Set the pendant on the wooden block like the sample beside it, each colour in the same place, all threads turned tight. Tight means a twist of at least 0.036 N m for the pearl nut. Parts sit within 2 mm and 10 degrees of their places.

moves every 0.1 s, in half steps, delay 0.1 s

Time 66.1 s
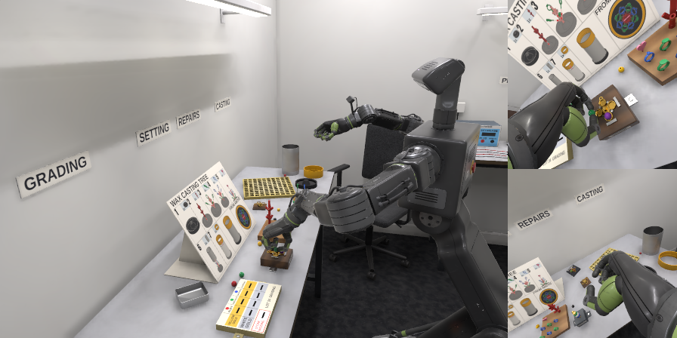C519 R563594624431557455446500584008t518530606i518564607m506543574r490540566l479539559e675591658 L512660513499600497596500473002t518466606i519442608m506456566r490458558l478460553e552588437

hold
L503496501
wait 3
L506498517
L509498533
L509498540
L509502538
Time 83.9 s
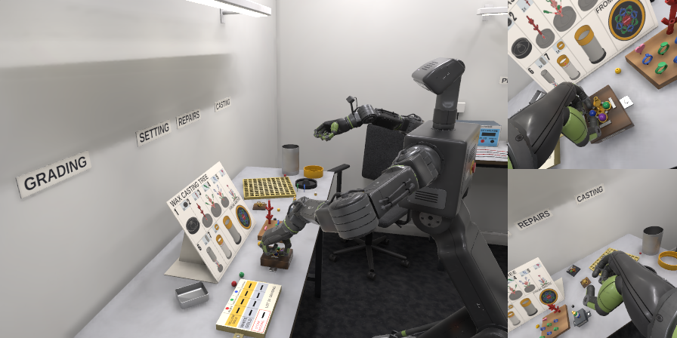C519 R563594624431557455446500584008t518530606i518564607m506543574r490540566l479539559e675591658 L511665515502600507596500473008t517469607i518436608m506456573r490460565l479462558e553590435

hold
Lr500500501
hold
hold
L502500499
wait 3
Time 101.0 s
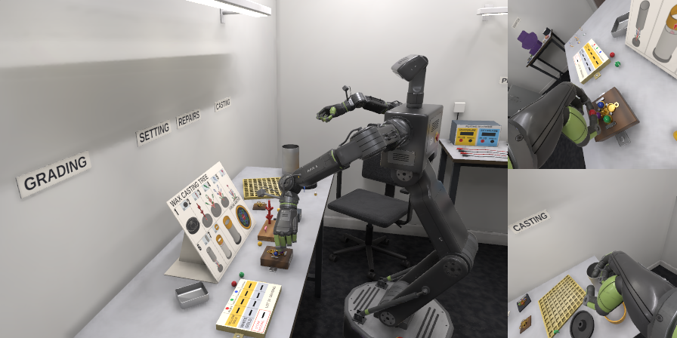C519 R581594725432558455445500584008t518530606i518564607m506543574r490540566l479539559e693591759 L517661517503600499527500596003t518467606i518442608m507455562r490458556l478458551e586572525

L470498512
L472502511
L481506507
L493510503
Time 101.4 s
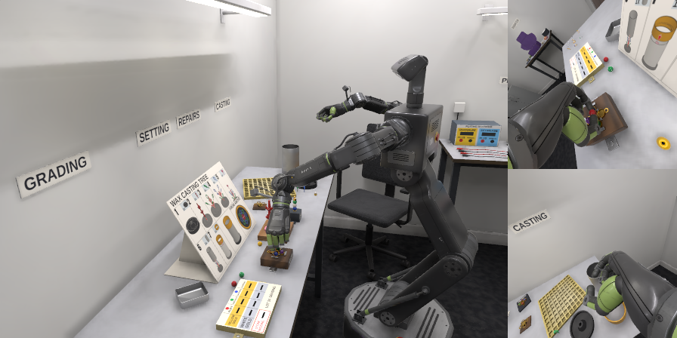C519 R581594725432558455445500584008t518530606i518564607m506543574r490540566l479539559e693591759 L510661520503600499527500596003t518467606i518442608m507455562r490458556l478458551e582577527

L501510502
L503510501
L502508499
L503506501
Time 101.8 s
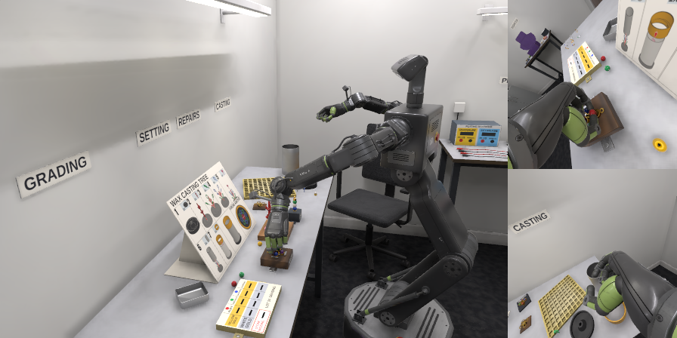C519 R582594725432557455445500584008t518530606i518564607m506543574r490540566l479539559e693591759 L510664520503600499527500596003t518467606i518442608m507455562r490458556l478458551e581579528

L501502502
L498498501
L498498501
L498498501501500502500
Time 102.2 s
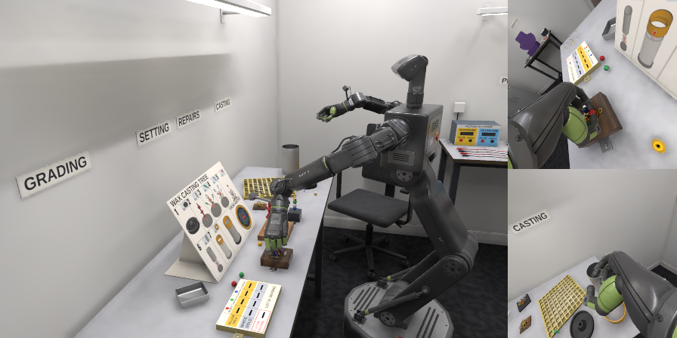C519 R581594725432558455445500584008t518530606i518564607m506543574r490540566l479539559e693591759 L509665520503600499527500596003t518467606i518442608m507455562r490458556l478458551e580580528

L503498501503500512500
L506498499505500520500t500498499i501504498r500499500
L506498499505500515500t500499499i500501499r500499500
Lt500501500i500499500r500501500
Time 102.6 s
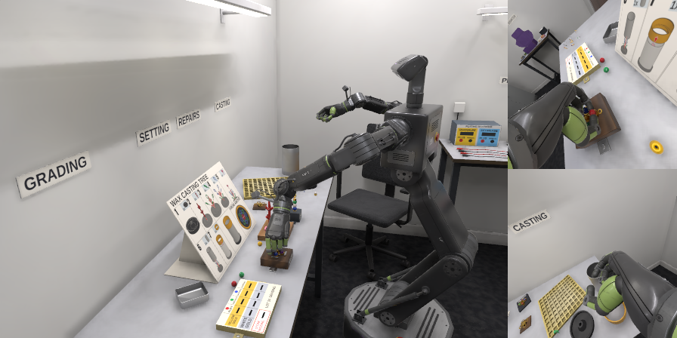C519 R581594724432557455445500584008t518530606i518564607m506543574r490540566l479539559e693591759 L509665520493600502527500596003t518467606i518442608m507455562r490457556l478458551e582577527

Lt500504500i500497500r500501500
Lt500505502i500496500
Lt500504501
Lt500500499i499497500m500501504r500501502l500501501
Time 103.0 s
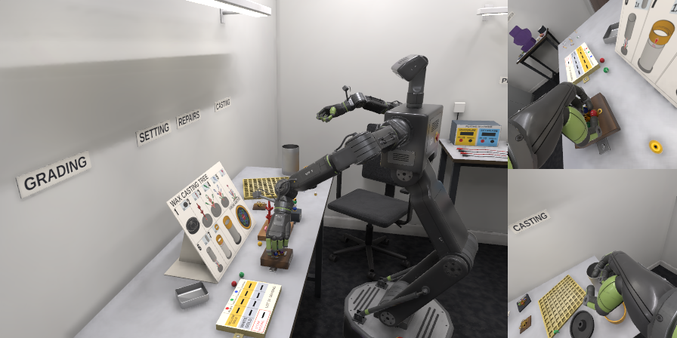C519 R581594725432558455445500584008t518530606i518564607m506543574r490540566l479539559e693591759 L509665520493600502527500596009t518470607i518439608m507455562r490458556l478458551e582577527

Lt500499499r500500503
Ll500501501
Lm500501504r500500503l501502503
Lm500500506r500500504l501501505
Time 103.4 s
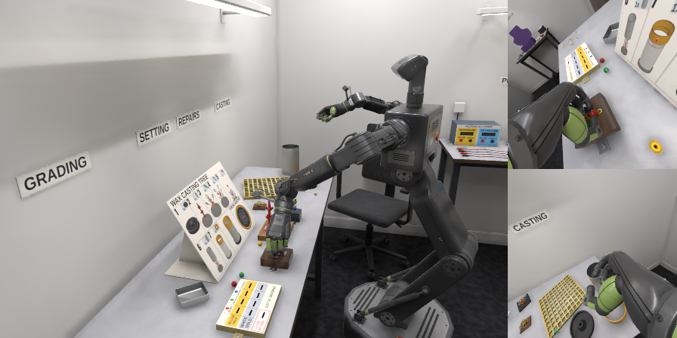C519 R581594725432558455445500584008t518530606i518564607m506543574r490540566l479539559e693591759 L509665520493600502527500596009t518470606i518436608m507456567r490458559l478460552e582577527

Lm500500506l500501504
Lm500500504r499500503l500500502
L503492501t499506500i499494500l500500502
L503470505t498512500i499488499m500500502r500500502
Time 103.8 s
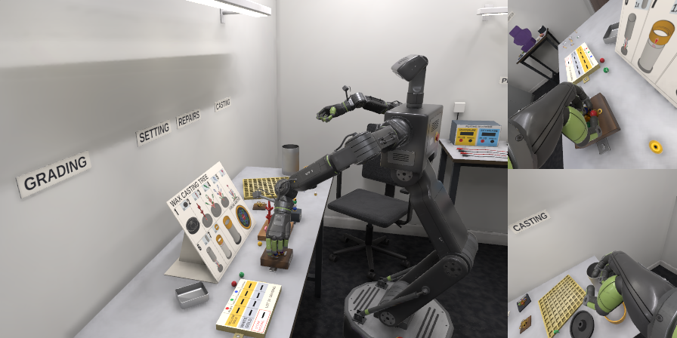C519 R581594725432558455445500584008t518530606i518564607m506543574r490540566l479539559e693591759 L509665520493600502527500596010t518471606i517435608m507457573r490459563l478461556e583577527

L503442512499500503500r500500502
L503418525503502512500l500500502
L502404539506504523500r500501501
L502400547510504537500e556454479
